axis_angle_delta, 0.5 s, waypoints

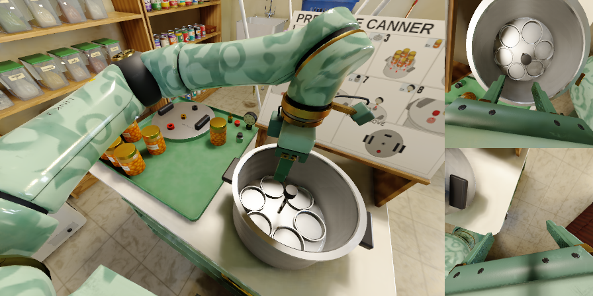R 366 -369 200, 0 1 -100, 42 -91 -1, 110. L 436 -13 199, 0 -1 -100, -100 2 0, 56. Base. Head 20 46. Camera 185 28 474, 65 24 -72, 35 -94 0

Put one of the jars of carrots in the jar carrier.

right position: 0.0 0.0 0.0; rotation: -1.00 -0.03 0.04 0.1
left position: 7.6 17.4 -1.8; rotation: 0.04 0.03 1.00 12.1
base: 0.0 0.0 0.0
